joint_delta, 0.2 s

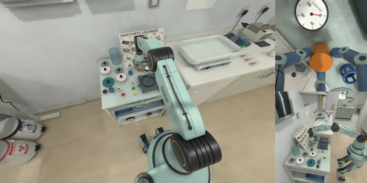R joints 5 60 44 1 68 -117, 660 -58 44, -1 0 -100, -38 93 0, 41, tips 0 -29 146, 25 14 145, -25 14 146. Torso joints 249. Base. Head -20 59. Camera 38 187 681, 49 -18 -86, -34 -94 0

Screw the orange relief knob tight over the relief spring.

R500502499500499500503t500498501i502501502m498502501
